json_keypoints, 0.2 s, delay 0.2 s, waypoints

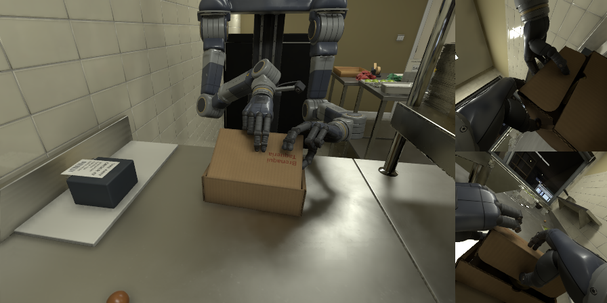R 529 11 127, 34 -3 -94, 94 -6 34, 59, tips 15 8 124, 24 82 125, 7 82 125, -10 41 59, -21 40 54. L 560 102 117, 69 -46 -56, -26 57 -78, 61, tips 13 -15 125, 24 -90 125, 7 -90 125, -9 -41 66, -21 -39 59. Base. Camera 1100 17 404, -87 -15 -46, -17 99 0
{"right": {"points": [487.5, 13.6, 239.4, 491.6, 13.0, 113.2, 565.6, 8.2, 140.3], "thumb": [14.9, 7.7, 123.9], "index": [23.6, 81.5, 125.0], "middle": [6.9, 81.9, 124.8], "ring": [-9.5, 41.2, 59.4], "little": [-21.5, 40.3, 54.3]}, "left": {"points": [477.6, 156.8, 184.4, 550.0, 124.4, 85.6, 570.8, 78.9, 148.7], "thumb": [12.8, -14.8, 124.7], "index": [23.8, -90.5, 125.2], "middle": [6.6, -90.3, 125.1], "ring": [-9.5, -40.6, 66.4], "little": [-21.1, -38.9, 59.3]}, "base": [0.0, 0.0, 0.000]}

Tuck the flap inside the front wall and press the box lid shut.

{"right": {"points": [490.2, 14.3, 236.0, 494.4, 13.7, 109.9, 567.4, 8.1, 136.4], "thumb": [14.0, 9.2, 124.1], "index": [23.6, 82.5, 125.0], "middle": [7.1, 81.8, 124.9], "ring": [-9.5, 41.1, 63.1], "little": [-21.1, 39.7, 57.0]}, "left": {"points": [477.4, 157.4, 175.9, 545.2, 134.7, 63.7, 575.7, 70.4, 154.0], "thumb": [21.0, 20.5, 119.1], "index": [23.7, -90.6, 125.1], "middle": [6.6, -90.6, 125.1], "ring": [-9.5, -40.6, 66.6], "little": [-20.9, -38.9, 59.2]}, "base": [0.0, -0.4, 0.000]}
